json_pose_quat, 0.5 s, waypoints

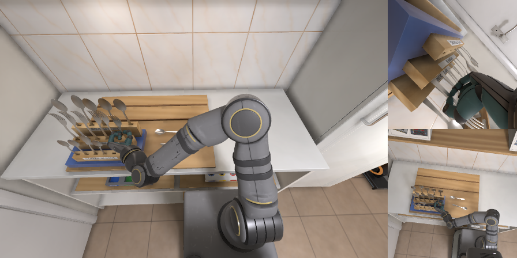R 356 409 145, 100 8 -3, -8 100 -3, 0, tips 15 30 90, 16 46 92, 5 37 55. Base. Head -2 53. Camera 13 157 595, 60 -2 -80, -3 -100 0
{"arm": {"position": [0.356, 0.409, 0.145], "rotation": [0.696, -0.038, 0.717, 0.018], "gripper": 0.000, "thumb": [0.015, 0.030, 0.090], "index": [0.016, 0.046, 0.092], "middle": [0.005, 0.037, 0.055]}, "base": [0.000, 0.000, 0.000], "head": [-0.034, 0.927]}

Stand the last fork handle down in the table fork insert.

{"arm": {"position": [0.356, 0.409, 0.142], "rotation": [0.687, -0.038, 0.725, 0.019], "thumb": [0.015, 0.032, 0.089], "index": [0.017, 0.043, 0.090], "middle": [0.005, 0.038, 0.055]}, "base": [0.000, -0.001, 0.000]}
